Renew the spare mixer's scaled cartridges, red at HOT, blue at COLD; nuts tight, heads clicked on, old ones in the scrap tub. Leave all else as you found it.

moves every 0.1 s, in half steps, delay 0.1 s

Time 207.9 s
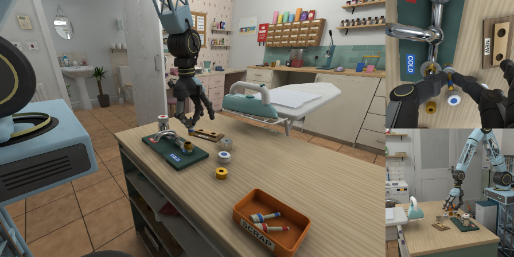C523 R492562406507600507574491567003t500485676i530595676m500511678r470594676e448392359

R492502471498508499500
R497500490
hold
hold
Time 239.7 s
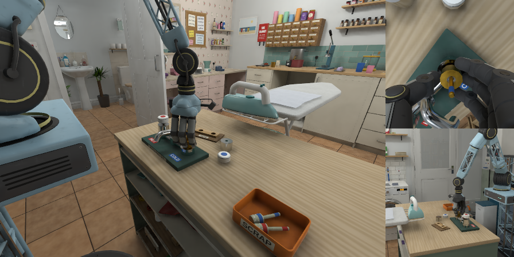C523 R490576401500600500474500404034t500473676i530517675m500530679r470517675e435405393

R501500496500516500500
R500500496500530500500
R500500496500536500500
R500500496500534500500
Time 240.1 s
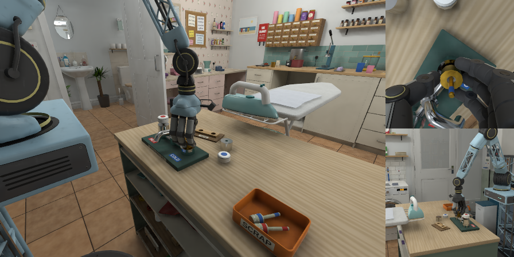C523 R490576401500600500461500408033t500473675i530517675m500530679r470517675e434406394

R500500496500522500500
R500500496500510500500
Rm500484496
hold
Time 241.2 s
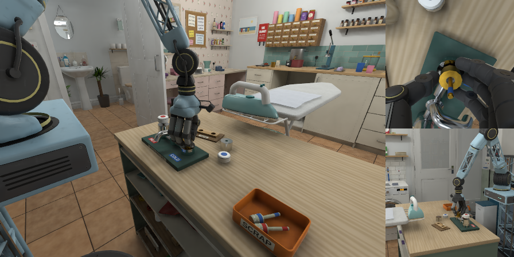C523 R490575400500600500450500414038t500470676i530518675m500532679r470518675e433406396

R500430500t500494500i500510501m500506500r500510501
R502420501500498500500t500490500i500515502m500508499r500516502
R513436505498478499500t500488500i500517502m500510499r500518502
R528462511498454499500t500488500i500516501m500511499r500516501
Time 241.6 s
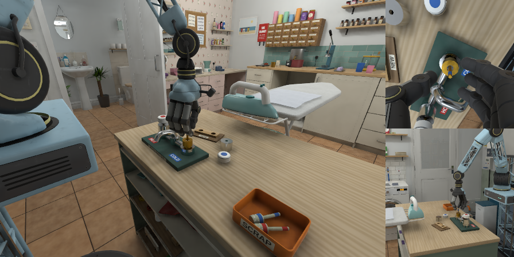C523 R491560400500600500455500411054t500462676i530532677m500540678r470533677e423398386

R543488517500430500500t500488500i500515501m500511500r500514501
R551504518500416500500t500488500i500514500m500511500r500513500
R551510518500408500500t500487500i500513500m500511500r500513500
R546514519500406500500i500509500m500508500
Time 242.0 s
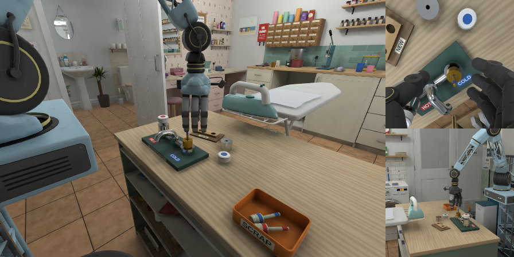C523 R499559403500600500503500400078t500450676i530548678m500552678r470547678e429398385

R543516515500404500500m500504500r500506500
R543516515502404501500m500501500
R542516514502404501500m500498500
R540516514502404501500
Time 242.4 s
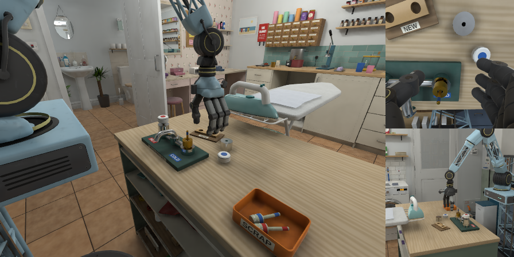C523 R510563407500600499573500432090t500443676i530554678m500557678r470555678e445401382

R540518514500404500500
R541520516501402498500
R543522517502402501500
R547522517502400501500
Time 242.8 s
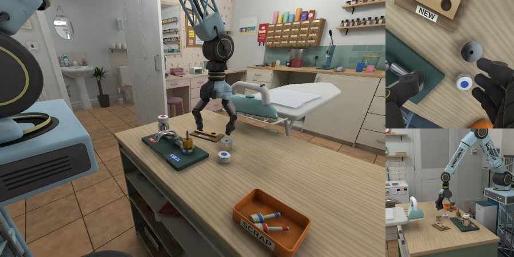C523 R517566410500600499599500489089t500443676i530554678m500555678r470555678e454404380

R553524517502402501500
R551522518503414499500
R547520517501432498500
R530514512500460500500
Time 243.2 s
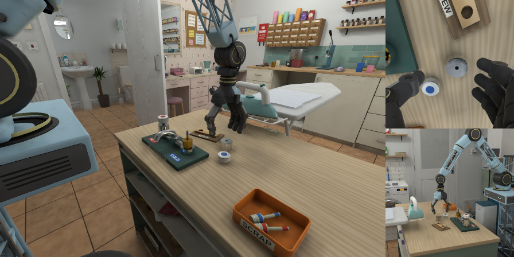C523 R529572414500600500582500558089t500443676i530554678m500555678r470555678e471410376

R509506504500486500500
hold
R498498499
R500502500t500502500i500498500m500498500r500498500
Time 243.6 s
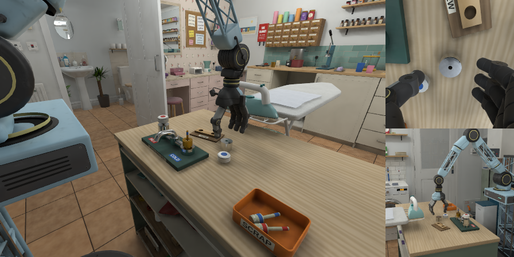C523 R531572415500600500578500563089t500443676i530554678m500555678r470555678e472411376

R500518500t500505500i500495500m500495500r500495500
R497536501t500509500i500492500m500492500r500491500
R499552502t500511500i500490500m500490500r500489500
R500554500t500512500i500489500m500489500r500489500
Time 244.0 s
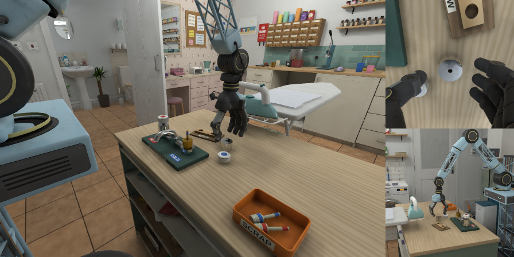C523 R531579415500600500578500562074t500450676i530547678m500548678r470547678e476415379

R498546499t500512500i500488500m500488500r500489500
R498534499t500512500i500488500m500488500r500489500
R500518500t500501500i500499500m500499500r500499500
Rt500505500i500498500m500498500r500497500
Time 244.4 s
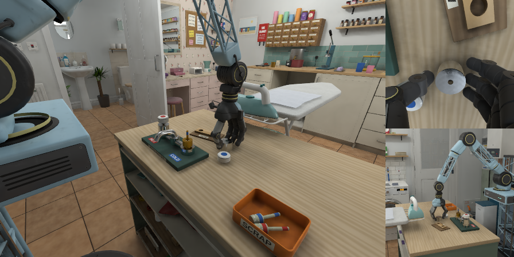C523 R530587415500600500578500562051t500462676i530535678m500536678r470536678e479419381

Rt500509498i500496499m500495499r500495499
Rt500513497i500492499m500492499r500492499
hold
Rt500510498i500495499m500491498r500495499
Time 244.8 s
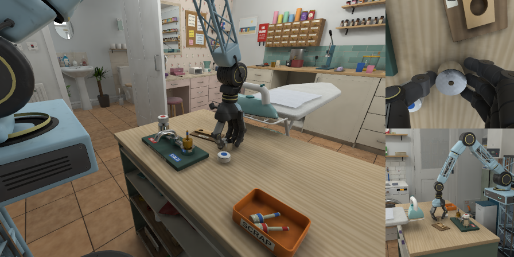C523 R531587415500600500578500562046t500466675i530531677m500536678r470531677e479419381

R500498500m500489498
R498482499i500497500m500488498r500497500
R494460498
R478438491m500487497
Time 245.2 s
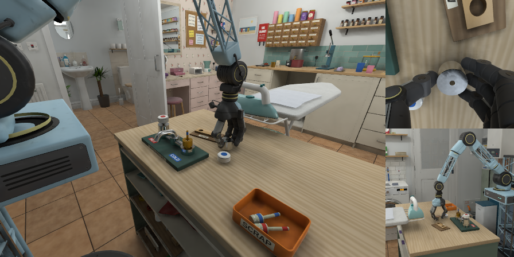C523 R530584415500600500578500562046t500468675i530527677m500537679r470527677e479419381

R457426483m500488498
R436414477t500506499m500489498
R423410471t500504499i500501500m500490498r500501500
R419418470t500504500
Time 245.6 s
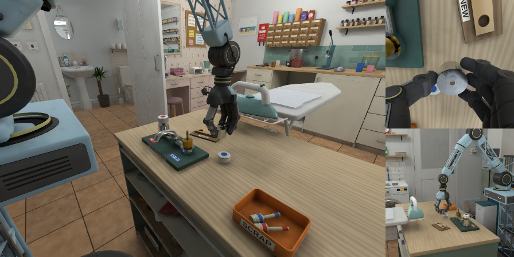C523 R520568411501600500578499562046t500468675i530526677m500537679r470526677e467407374

R419432470t500503500i500502501m500491499r500502501
R414456468m500490499
R406478465m500492498
R414494468499500502500t500504499i500501500m500493499r500501500
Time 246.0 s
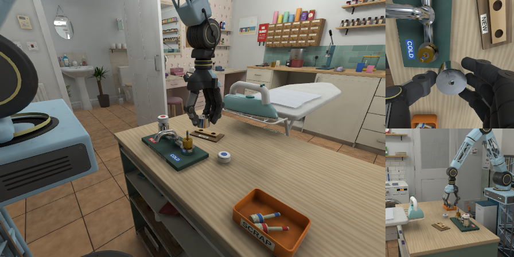C523 R499555404501600500578499562046t500466676i530528678m500536679r470528678e447392361

R432502475t500503500i500501500r500501500
R461504484t500502500i500502500m500494499r500502500
R485504494
hold
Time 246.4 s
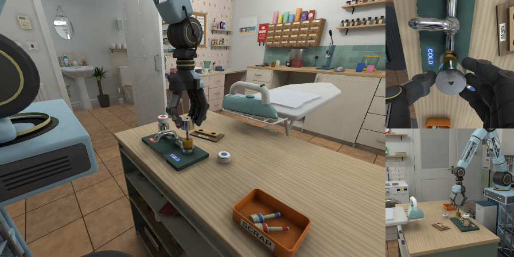C523 R490556400501600500578499562047t500465676i530529678m500536679r470529678e442390358

R502500501m500493499
Rt500504499i500499500r500499500
Rt500505499
R500500500
R501514498t500504499
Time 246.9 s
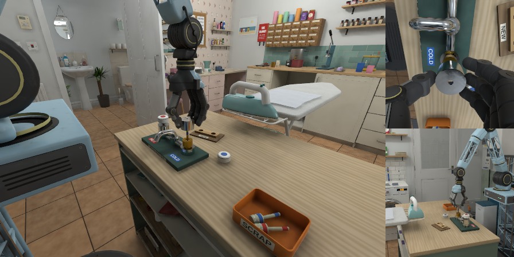C523 R490556400500600500578500562047t500465676i530529678m500536679r470530678e442390359

R499530497m500494499
R499544497t500503499i500501500r500501500
R498548499
R498540499t500502499m500495499
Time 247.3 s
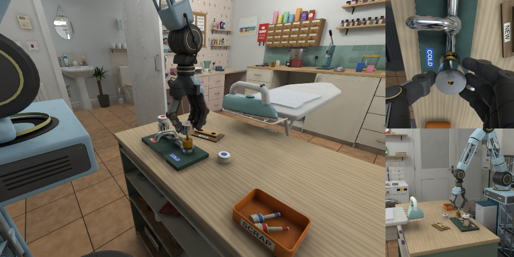C523 R490563400500600500578500562047t500465676i530529678m500536679r470529678e448394364

R500532500t500504499m500494498
R500530500t500506499i500499500m500493499r500499500
R500536500t500508498i500498499m500492498r500498499
R500532500i500497499r500497499
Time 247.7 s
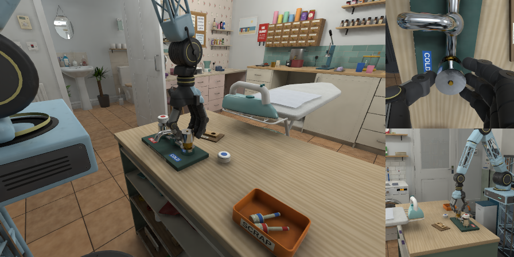C523 R490570400500600500578500562047t500465676i530530678m500536679r470530678e453397369

R501524498
R501512498t500506499i500499500m500491498r500499500
R500506500m500492498
Rt500505499i500501500r500501500
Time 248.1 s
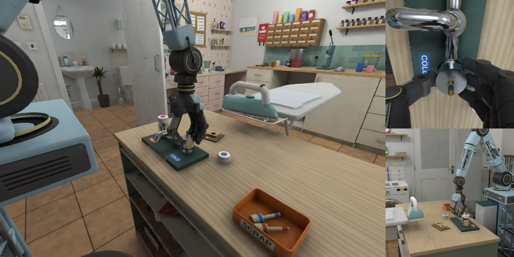C523 R490575400500600500578500562046t500466676i530527677m500536679r470527677e455399371

hold
Rt500504499m500494499
R500500500t500502500m500497500
R500502500t500499500m500501500
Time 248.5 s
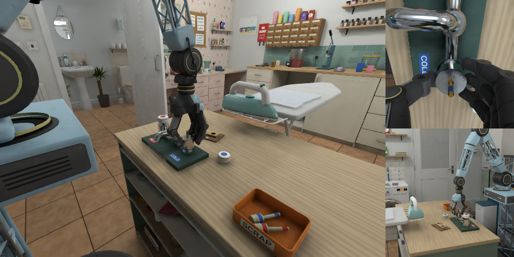C523 R490575400500600500578500562046t500466676i530528677m500536678r470528677e455399371

hold
Rt500499500i500501500m500501500r500501500
R500484500t500499500m500501500
R500462500t500498500i500503500m500502500r500503500
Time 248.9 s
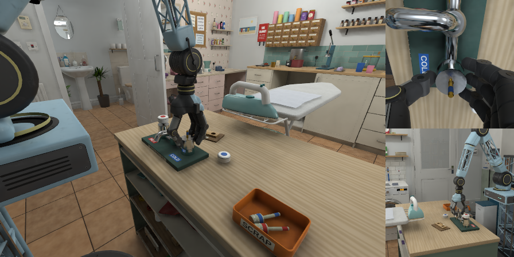C523 R490575400500600500578500562049t500465676i530528677m500538679r470528677e456399371

R498436499t500494499i500508500m500506499r500508500
R501424498t500491500i500512501m500508500r500512501
R510434497t500489500i500514501m500510500r500514501
R520456493t500489500i500513501m500510500r500513501
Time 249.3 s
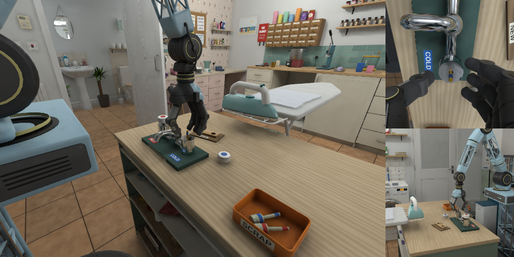C523 R490562400500600500578500562062t500458676i530538678m500544678r470538678e445392361

R539484488t500488500i500513500m500511500r500513500
R559502483t500490500i500510500r500510500
R572522477
R577536475m500500499
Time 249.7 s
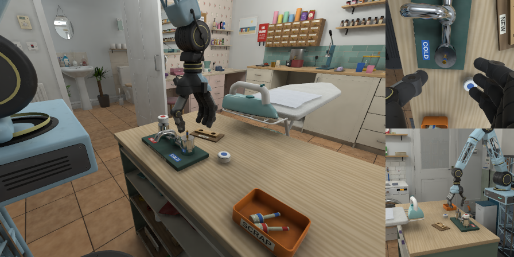C523 R499559397500600500578500562086t500446676i530552678m500555679r470552678e451393360

R579552475
R579560475m500498500
R565554478m500499500
R547540484
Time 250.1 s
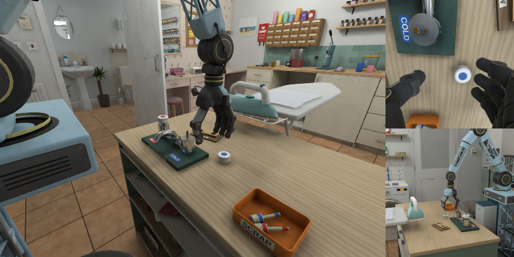C523 R516570391499600500578501562087t500444676i530554678m500554678r470554678e467402363

R525522491
hold
R503500499
hold
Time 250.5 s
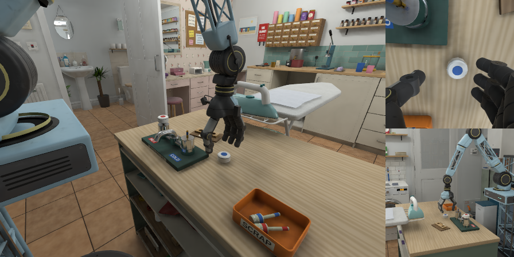C523 R520574390500600500578500562086t500444676i530554678m500554678r470554678e470404364

hold
hold
R512500507
R525500512
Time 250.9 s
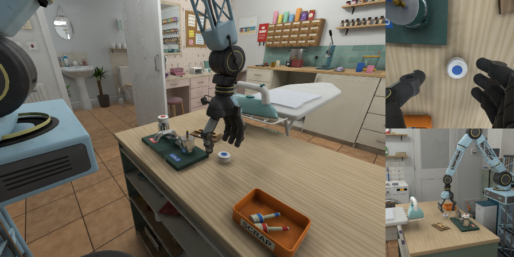C523 R521574390500600500578500562086t500444676i530554678m500554678r470554678e471404364

R522500511
hold
hold
hold
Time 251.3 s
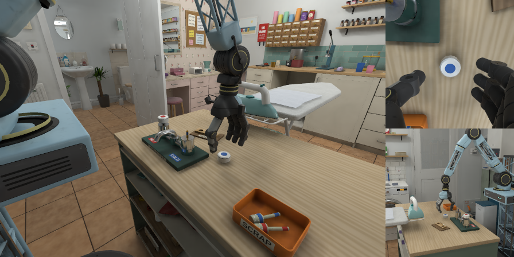C523 R524574391500600500578500562086t500444676i530554678m500554678r470554678e472405365

R500520500t500502500i500498500m500498500r500498500
R499540497t500505500i500495500m500495500r500495500
R501552498t500508500i500492500m500491500r500491500
R500552500t500511500i500490500m500489500r500490500
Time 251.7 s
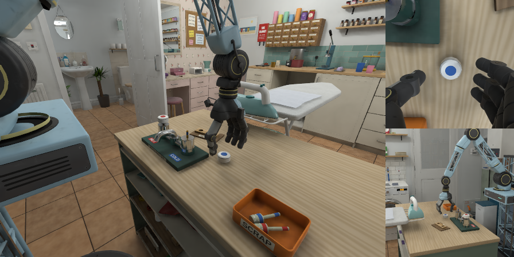C523 R524578391500600500578500562083t500445676i530552678m500552678r470552678e475408366

R499544502t500512500i500489500m500489500r500489500
R497534501t500512500i500488500m500489500r500489500
R498516499t500512500i500488500m500489500r500488500
R500504500t500501500i500499500m500499500r500499500
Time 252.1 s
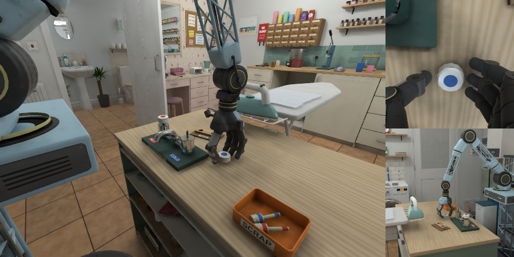C523 R524588391500600500578500562055t500459676i530538678m500538678r470538678e481414369

Rt500506498i500497499m500497499r500497499
Rt500510498i500495499m500494499r500495499
Rt500514497i500492499m500492499r500492499
Rt500511498
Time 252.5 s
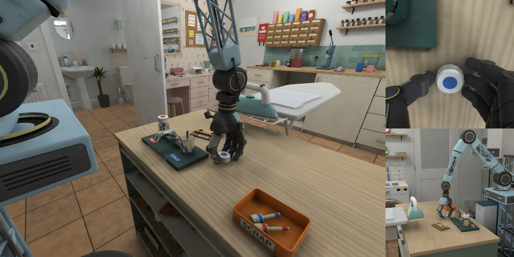C523 R524588391500600500578500562047t500465675i530533678m500535678r470534678e481414369

R500496500i500496499m500490498r500495499
R498482499t500509498i500497499m500487498
R496464500i500497500r500497500
R486446503i500498500e454462490
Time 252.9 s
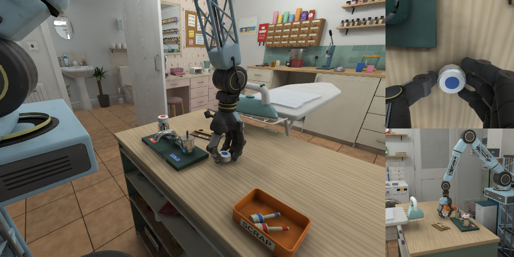C523 R524586391500600500578500562045t500468675i530527677m500536679r470526677e479411368

R471434508m500486497
R452422511m500488498
R439416512t500506499m500489498r500501500
R438422514t500505499i500501500
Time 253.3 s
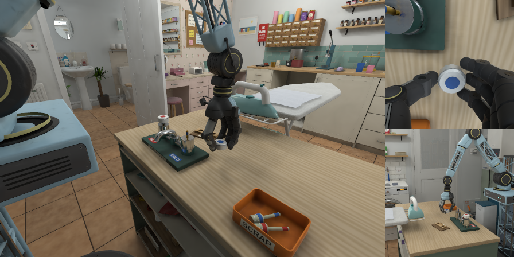C523 R518574393500600500578500562045t500468675i530525677m500536679r470525677e468403366

R443434514t500504499m500490498r500502500
R447452513t500504499
R447466513i500501500
R440482515t500505499m500488497
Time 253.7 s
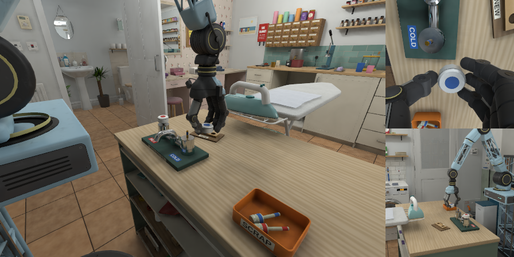C523 R504559396501600500578499562045t500468675i530526677m500536679r470527677e449393360

R438492514t500506499
R441500513t500507499i500499500r500499500
R452504511t500508498m500488498
R472504506
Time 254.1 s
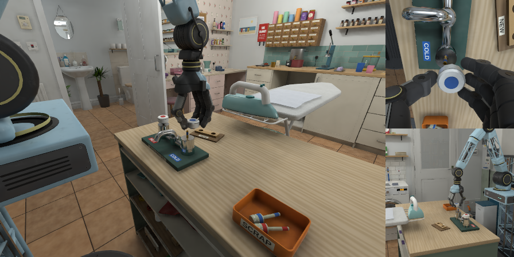C523 R493557399500600500578500562045t500467676i530527677m500535678r470527677e444391359

Rt500507498m500490498
R500500500
Rt500505499i500501500m500491498r500501500
hold
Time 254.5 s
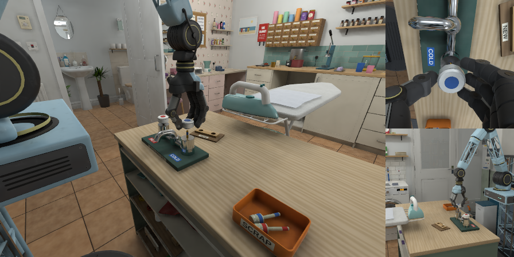C523 R490558400500600500578500562045t500467676i530526677m500536679r470526677e442390360

hold
R500510500t500504499m500490498
R498520499500498500500t500505499m500489498
R498526499
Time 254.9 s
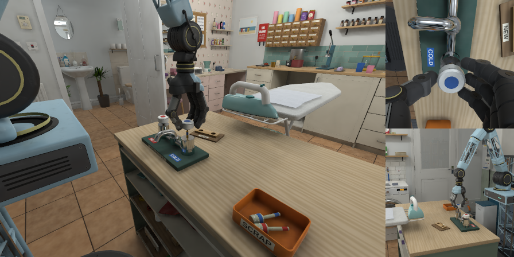C523 R490559400500600500578500562045t500467676i530527677m500536679r470527677e443391360

R499524497t500506499
R499526497
R498526499m500491498
R500518500
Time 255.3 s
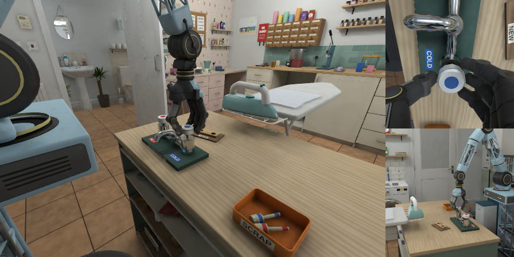C523 R489565400500600500578500563045t500467676i530527677m500536679r470527677e447393364

Rt500505499
hold
Rt500504499
hold
Rt500502499m500495499
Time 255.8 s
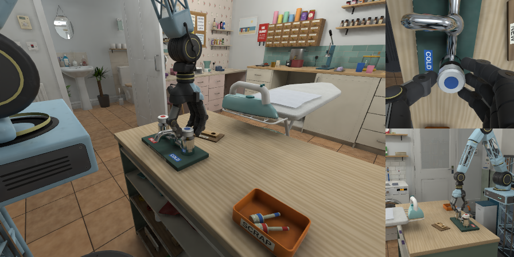C523 R489566400500600500578500563046t500466676i530527677m500536679r470527677e448394365

Rt500501500m500499500
Rt500499500m500501500
Ri500501500r500501500
Rt500499500i500502500m500501500r500502500
Rt500499500i500503500m500501500r500503500
Rt500495500i500505500m500505500r500505500
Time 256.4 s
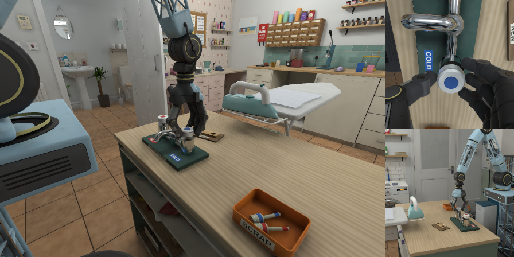C523 R489566400500600500578500563048t500465676i530528677m500537679r470528677e448394365

Rt500493500i500509501m500506500r500509501
Ri500508501m500504500r500508501
Rt500497500i500506501m500501500r500506501
Rm500498499r500503500
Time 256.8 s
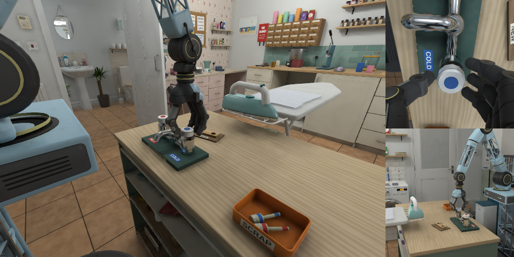C523 R489566400500600500578500563059t500459676i530536678m500542679r470537678e448394365

Ri500502500
R500496500m500497500
R500490500
R500480500
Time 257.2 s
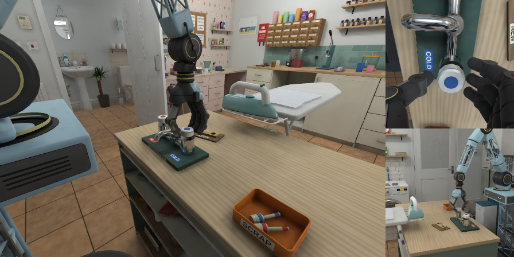C523 R489565400500600500578500563057t500459676i530539678m500539678r470539678e448394365

R504470501
R506468502
R504472501
R502480501
